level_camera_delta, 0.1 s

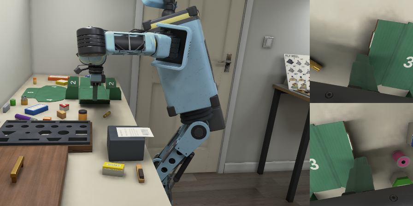R -381 381 1802, 0 100 0, -24 0 97, 0. L -255 381 1294, 0 100 -1, -24 1 97, 0. Base. Camera 434, 2 28 96, 100 -9 0

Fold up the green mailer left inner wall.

R498506504498500500500 L501505495501500500500 B500500500
